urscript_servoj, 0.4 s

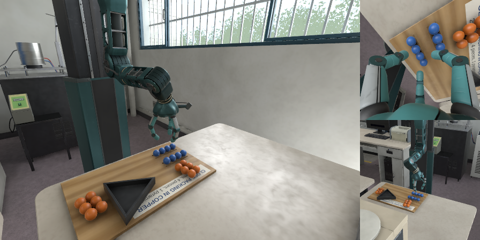R joints 11 -14 104 37 -108 69, 272 28 92, 0 0 -100, 29 -96 0, 57, tips 0 -37 152, 32 18 152, -32 19 152. Torso joints 809. Base. Camera 656 -467 396, -51 79 -35, 84 55 1
servoj([0.1888, -0.2364, 1.8237, 0.6454, -1.8884, 1.1985])
rq_move(156)
set_thumb([0.000, -0.037, 0.152])
set_index([0.032, 0.018, 0.152])
set_middle([-0.032, 0.019, 0.152])
set_torso([0.809])
set_base([0.000, 0.000, 0.0000])

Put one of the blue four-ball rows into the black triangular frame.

servoj([0.1917, -0.2589, 1.8493, 0.6442, -1.8841, 1.2130])
set_base([0.000, 0.000, 0.0002])
